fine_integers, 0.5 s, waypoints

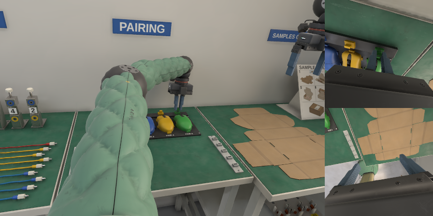R 644 -439 332, 0 0 -100, 0 -100 0, 110. L 973 -134 47, -15 7 -99, -3 -100 -6, 14. Base. Camera 123 217 494, 85 -27 -45, -26 -96 8
64422,-43907,33162,-31398,-13,28,11000,97345,-13436,4670,-30680,439,2339,1381,0,0,0

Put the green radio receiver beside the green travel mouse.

64372,-43914,33190,-31390,-13,39,11000,97200,-13539,4323,-31126,463,997,0,-10,17,11
